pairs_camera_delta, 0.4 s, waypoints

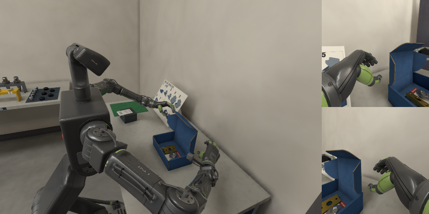R 222 219 894, -13 7 99, 69 -71 14, 49, tips 15 16 124, 21 79 125, 4 80 125, -12 81 122, -27 83 109. L 61 48 1208, 53 78 -33, -80 59 11, 41, tips 15 -22 124, 21 -77 125, 4 -79 125, -13 -81 122, -27 -83 109. Base. Camera 1569, 5 -89 -45

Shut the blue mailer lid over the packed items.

R: position x=+5 y=-19 z=+2 rotation rx=+5.1 ry=-14.9 rz=+8.4 grip=+3 thumb thumb_x=+0 thumb_y=-3 thumb_z=+0 index index_x=+0 index_y=+1 index_z=+0 middle middle_x=+0 middle_y=+0 middle_z=+0 ring ring_x=+0 ring_y=+0 ring_z=+0 | L: position x=+13 y=-12 z=-11 rotation rx=-13.9 ry=+5.7 rz=+9.9 grip=+11 thumb thumb_x=-1 thumb_y=+8 thumb_z=+0 index index_x=+0 index_y=-3 index_z=+0 middle middle_x=+0 middle_y=-2 middle_z=+0 ring ring_x=+0 ring_y=+0 ring_z=+0 little little_x=+0 little_y=+0 little_z=+0 | base forward=+0 left=+0 turn_left=+0.0
